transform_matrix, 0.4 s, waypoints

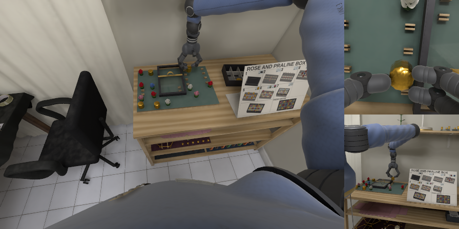R 902 -207 103, 0 0 -100, -1 100 0, 24, tips 0 -25 159, 15 22 160, -15 20 160. Base. Head -6 57. Camera 128 -12 717, 54 -5 -84, -10 -99 0
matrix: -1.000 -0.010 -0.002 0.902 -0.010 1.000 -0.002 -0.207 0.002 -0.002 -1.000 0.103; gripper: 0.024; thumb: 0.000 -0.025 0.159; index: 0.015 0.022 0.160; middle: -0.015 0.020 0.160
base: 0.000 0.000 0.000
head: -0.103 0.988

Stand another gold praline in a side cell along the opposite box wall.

matrix: -0.999 -0.037 -0.006 0.911 -0.037 0.999 0.000 -0.358 0.006 0.000 -1.000 0.103; gripper: 0.009; thumb: 0.000 -0.020 0.156; index: 0.015 0.017 0.158; middle: -0.015 0.016 0.158
head: -0.101 0.988
